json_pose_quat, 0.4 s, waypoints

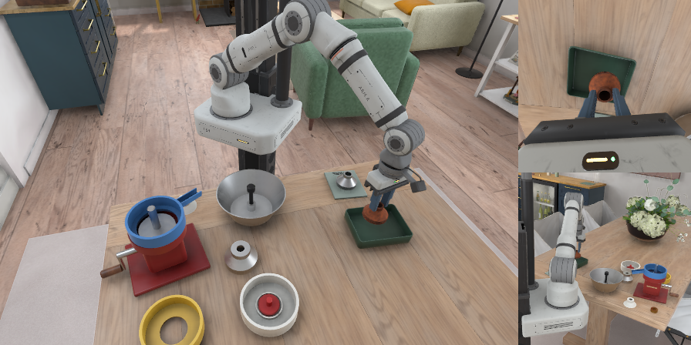R 279 612 109, 0 -1 -100, 80 -60 0, 29. Base. Camera 972 600 756, -67 -35 -66, -47 88 0
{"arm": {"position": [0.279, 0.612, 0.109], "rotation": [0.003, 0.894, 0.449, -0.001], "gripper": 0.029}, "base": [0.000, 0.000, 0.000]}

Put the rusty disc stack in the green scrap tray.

{"arm": {"position": [0.273, 0.619, 0.103], "rotation": [0.000, 0.894, 0.449, 0.000], "gripper": 0.002}}
